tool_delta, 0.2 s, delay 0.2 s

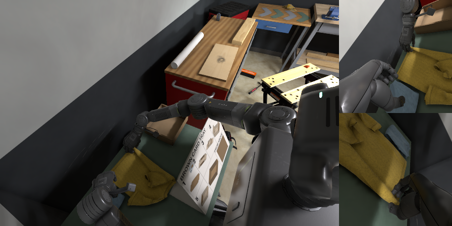R -230 869 465, -14 98 10, -61 -1 -79, 20, tips 15 31 124, 21 66 125, 4 67 125, -13 66 122, -27 67 109. L -246 706 201, 0 100 0, 36 0 -93, 47, tips 15 -16 125, 21 -78 125, 4 -78 126, -12 -78 122, -28 -80 109. Base. Camera 1689, -2 76 65, 100 2 0

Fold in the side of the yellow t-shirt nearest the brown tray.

R500501499500500500483t502516495i500491498m500495499r500496500l500497500 L500500500500500500501t500501500i500500500m500500500r500500500l500500500 B500500500
